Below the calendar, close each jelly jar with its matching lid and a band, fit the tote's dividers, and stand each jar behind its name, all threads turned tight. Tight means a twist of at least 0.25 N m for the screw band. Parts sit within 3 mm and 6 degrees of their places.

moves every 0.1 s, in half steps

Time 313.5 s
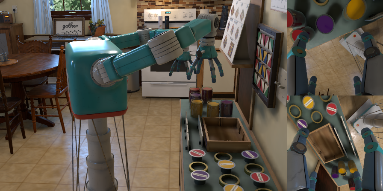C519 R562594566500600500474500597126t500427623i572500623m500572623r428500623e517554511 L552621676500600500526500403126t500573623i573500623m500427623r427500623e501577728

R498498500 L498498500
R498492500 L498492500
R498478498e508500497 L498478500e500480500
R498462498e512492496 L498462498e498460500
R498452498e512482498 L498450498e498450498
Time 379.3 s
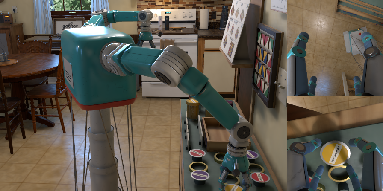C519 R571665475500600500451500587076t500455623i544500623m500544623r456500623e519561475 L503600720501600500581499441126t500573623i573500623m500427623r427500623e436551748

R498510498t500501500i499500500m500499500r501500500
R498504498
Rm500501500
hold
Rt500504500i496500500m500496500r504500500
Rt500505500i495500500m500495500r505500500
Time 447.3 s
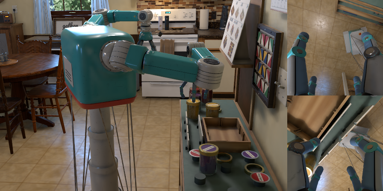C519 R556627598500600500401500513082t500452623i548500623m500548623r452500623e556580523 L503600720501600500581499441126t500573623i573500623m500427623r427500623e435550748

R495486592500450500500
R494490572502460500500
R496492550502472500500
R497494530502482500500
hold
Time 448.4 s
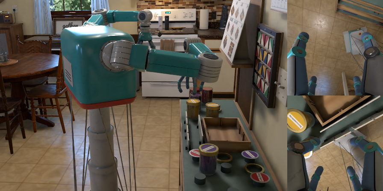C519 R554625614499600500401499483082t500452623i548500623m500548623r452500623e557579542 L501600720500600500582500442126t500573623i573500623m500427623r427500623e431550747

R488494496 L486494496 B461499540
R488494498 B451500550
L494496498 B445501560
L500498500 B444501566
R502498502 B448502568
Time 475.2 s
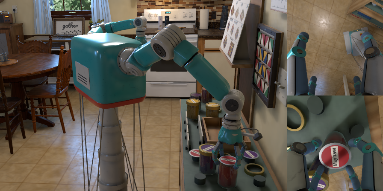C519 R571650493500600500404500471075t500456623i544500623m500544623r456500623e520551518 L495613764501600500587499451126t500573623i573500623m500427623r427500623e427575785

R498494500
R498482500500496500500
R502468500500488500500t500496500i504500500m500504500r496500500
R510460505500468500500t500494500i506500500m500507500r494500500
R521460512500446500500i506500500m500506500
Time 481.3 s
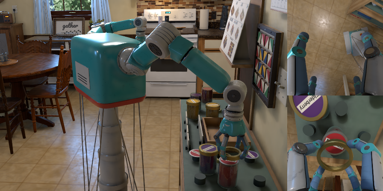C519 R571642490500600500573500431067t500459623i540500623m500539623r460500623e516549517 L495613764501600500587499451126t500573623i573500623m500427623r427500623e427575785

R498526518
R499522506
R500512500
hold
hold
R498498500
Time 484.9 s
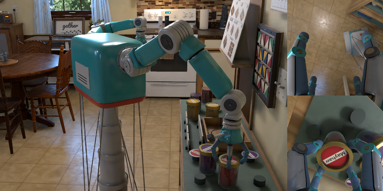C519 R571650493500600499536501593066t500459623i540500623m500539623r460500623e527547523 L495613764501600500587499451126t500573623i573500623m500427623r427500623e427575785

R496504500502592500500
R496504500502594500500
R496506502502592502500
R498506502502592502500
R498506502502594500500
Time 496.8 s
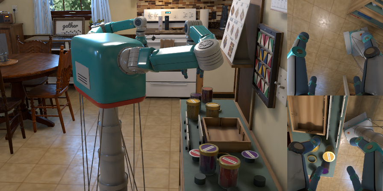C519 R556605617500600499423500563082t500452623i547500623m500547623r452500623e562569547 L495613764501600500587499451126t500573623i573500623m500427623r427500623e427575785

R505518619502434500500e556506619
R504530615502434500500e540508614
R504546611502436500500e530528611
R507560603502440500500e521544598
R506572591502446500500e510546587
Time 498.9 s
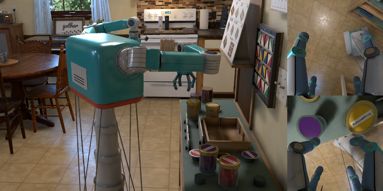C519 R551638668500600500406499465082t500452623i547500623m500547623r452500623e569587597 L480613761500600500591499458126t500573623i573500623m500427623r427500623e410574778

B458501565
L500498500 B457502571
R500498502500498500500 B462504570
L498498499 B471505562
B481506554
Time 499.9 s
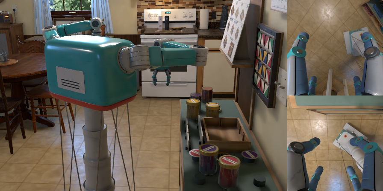C519 R525638695500600500423500436082t500452623i547500623m500547623r452500623e566587635 L427613760501600500599499490126t500573623i573500623m500427623r427500623e356574752

B552506534
B549506531
B540507521
R499498494 L500496497 B527508506
B512510488
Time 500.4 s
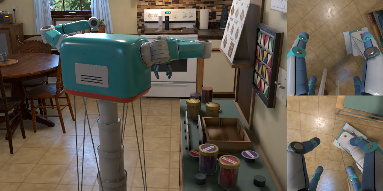C519 R528638729500600499436499424082t500452623i547500623m500547623r452500623e578587676 L420613776501600500600499507126t500573623i573500623m500427623r427500623e351574756

R497494490503502500500 B502511472
B500509472
B501508468
L502500504 B502507453
R503498499 B503506442
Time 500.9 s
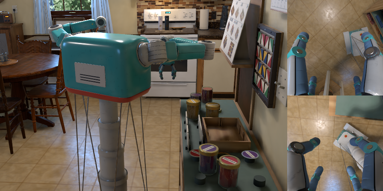C519 R536638721500600500427500432082t500452623i547500623m500547623r452500623e580587664 L434613781501600500600499496126t500573623i573500623m500427623r427500623e364574769

B503504434
R499498497 L501498498 B504502428
B506499424
B507497422
R503498499 B508495421
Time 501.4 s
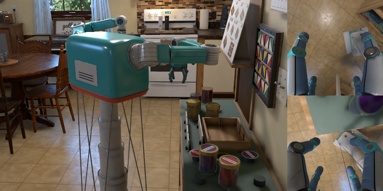C519 R551638701500600500412500453082t500452623i547500623m500547623r452500623e579587634 L468613784501600500596499470126t500573623i573500623m500427623r427500623e397575792

B509492426
B509489436
B508487448
B506485461
B504483474
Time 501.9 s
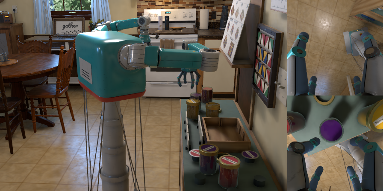C519 R562638679500600500403500477082t500452623i547500623m500547623r452500623e571587607 L503613781500600500585500447126t500573623i573500623m500427623r427500623e435575806

L494498500 B503481481
R496496500 B501480490
hold
L494496500
hold
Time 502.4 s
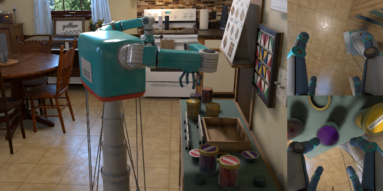C519 R563638676500600500402500481082t500452623i547500623m500547623r452500623e570587604 L508613780501600500583499444126t500573623i573500623m500427623r427500623e441574808

hold
hold
L500498500
hold
hold
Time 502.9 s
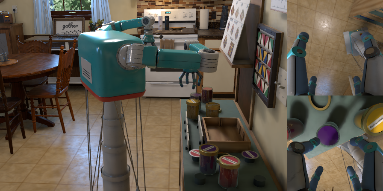C519 R563638676500600500402500481082t500452623i547500623m500547623r452500623e570587604 L508613780501600500583499444126t500573623i573500623m500427623r427500623e441574808

hold
R498492500 L498492500 B500500500
R498480500e500486500 L498480500e502492500
R500464500e498472500 L500464500e504482500
R496450496e498460498 L498450496e506472500
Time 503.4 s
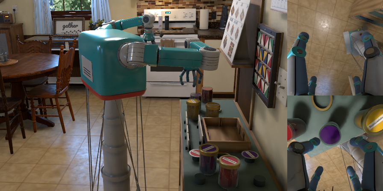C519 R564634677500600500402500480082t500452623i547500623m500547623r452500623e571584605 L508609781500600499583499444126t500573623i573500623m500427623r427500623e442572808

R496446494e498456498 L498446496e506466500
R500450498e500456498 L502450498e506464500
R502460500e500464500 L502460500e504470500
R500472500e498474500 L498472500e502478500
R496484498e498484500 Le498486500
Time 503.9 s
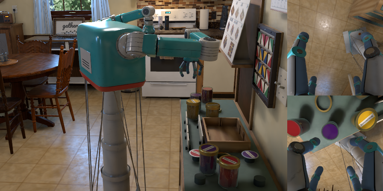C519 R564622676500600500402500480082t500452623i547500623m500547623r452500623e570573604 L508598780500600499583499444126t500573623i573500623m500427623r427500623e443564807

hold
R496500500 L496498500
L498496500
R500496502 L498496500
R498496498t500501500i499500500r501500500
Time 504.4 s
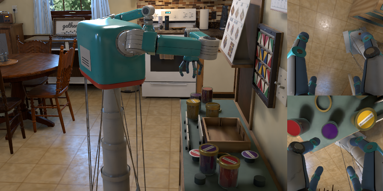C519 R563622676500600500402500481082t500452623i547500623m500547623r452500623e570573604 L508597780500600500583499444126t500573623i573500623m500427623r427500623e443563808

R498498482500498500500
R500502464500494500500
R504506444500490500500 L498496498
R504512426500486500500
R506518404500484500500
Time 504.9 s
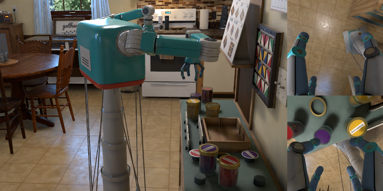C519 R564624665500600500404500474081t500453623i547500623m500547623r453500623e569573592 L508597780501600499583499444126t500573623i573500623m500427623r427500623e443563808

R506522390500482500500
R506526380500480500500
R506526376500478500500
R504526376500478500500
R500524378500478500500
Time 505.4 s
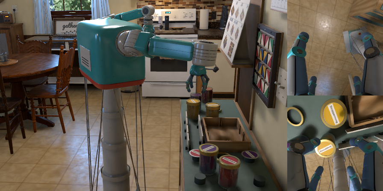C519 R566632632500600500410500456081t500453623i547500623m500547623r453500623e558570561 L508597780501600499583499444126t500573623i573500623m500427623r427500623e443563808

R498522376500478500500
R494522376500478500500
R490520378500478500500
R488518378500478500500
R484516378500478500500
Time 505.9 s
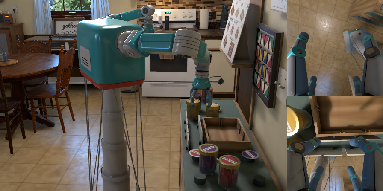C519 R565638598500600501422500438081t500453623i547500623m500547623r453500623e536554539 L508597780501600499583499444126t500573623i573500623m500427623r427500623e443563808

R480514378500478500500
R478516378500480500500
R478520380500480500500
R476528382500478500500
R476536386500480498500
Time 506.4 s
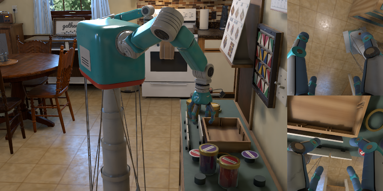C519 R559644565500600501436500424081t500453623i547500623m500547623r453500623e519537535 L508597780501600500583499444126t500573623i573500623m500427623r427500623e443563808

R474544392500482498500
R474548402498482500500
R478548422498486500500
R482544442500490500500
R486534458500492500500
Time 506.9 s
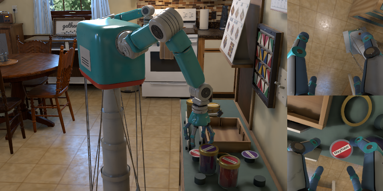C519 R552657541500600500447500415081t500453623i547500623m500547623r453500623e519539534 L508597780501600500583499444126t500573623i573500623m500427623r427500623e443563808

R490522472
R494510486
hold
hold
hold
hold
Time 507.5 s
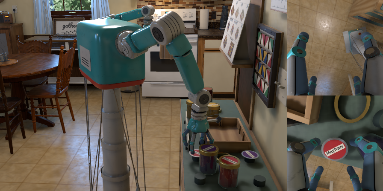C519 R551660537500600500448500414081t500453623i547500623m500547623r453500623e520541534 L508597780501600500583499444126t500573623i573500623m500427623r427500623e443563808

R500508500
R502520502t500503500i497500500m500497500r503500500
R500524500t500502500
R500522500t500503500
R498516500t500502500i497500500m500497500r503500500
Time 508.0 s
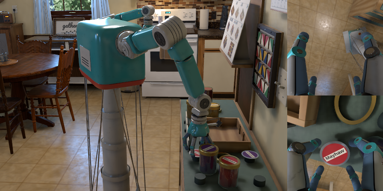C519 R551665538500600500449500414077t500455623i544500623m500545623r455500623e522545533 L508597780501600500583499444126t500573623i573500623m500427623r427500623e443563808

R498510500t500501500i499500500m500499500r501500500
R500504498
hold
hold
Rt500504500i496500500m500496500r504500500
Rt500505500i495500500m500495500r505500500
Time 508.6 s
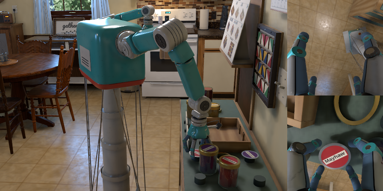C519 R551667538500600500448500414074t500457623i543500623m500543623r457500623e522547533 L508597780501600500583499444126t500573623i573500623m500427623r427500623e443563808

Ri495500500
Rt500505500i495500500m500495500r505500500
Rt500501500i498500500m500498500r502500500
Rt500501500i498500500m500498500r502500500
Rr502500500
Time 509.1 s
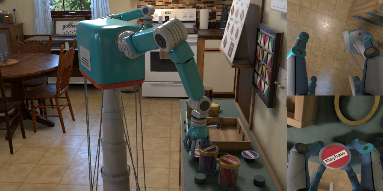C519 R551667538500600500449500414064t500461623i538500623m500539623r461500623e522547533 L508597780501600500583499444126t500573623i573500623m500427623r427500623e443563808

hold
hold
R500484504500498500500
R504466512500496500500
R510452526500492500500
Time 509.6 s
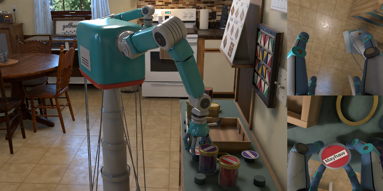C519 R552664539500600500450500414064t500461623i538500623m500539623r461500623e522544533 L508597780501600500583499444126t500573623i573500623m500427623r427500623e443563808

R514444544500488500500
R522438568500482500500
R526438586500478500500
R528446600500476500500
R530456610500474500500
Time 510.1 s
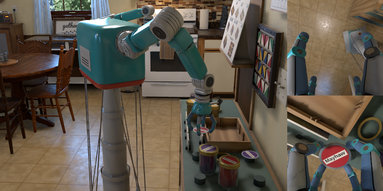C519 R558649559500600500465500406064t500461623i538500623m500539623r461500623e520538535 L508597780501600500583499444126t500573623i573500623m500427623r427500623e443563808

R530468616500474502500
R530478618500474500500
R528486620502474500500e562566514
R528490620502474500500
R528490622500472500500
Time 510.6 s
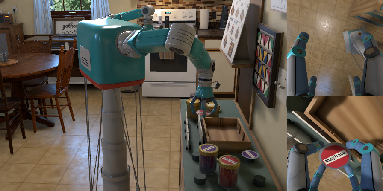C519 R567643592500600500490500401064t500461623i538500623m500539623r461500623e534553538 L508597780501600500583499444126t500573623i573500623m500427623r427500623e443563808

R528494620500474500500
R530492620500474500500
R528492620500474500500e578558580
R528492622502474498500e572548590
R528494622502474498500e564542596
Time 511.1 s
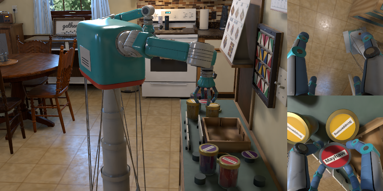C519 R575642625500600500515500401064t500461623i538500623m500539623r461500623e555571557 L508597780501600500583499444126t500573623i573500623m500427623r427500623e443563808

R528492622500474500500
R528492620500474500500
R528492620500474498500
R528492620500474498500
R526492622502474500500t500501500
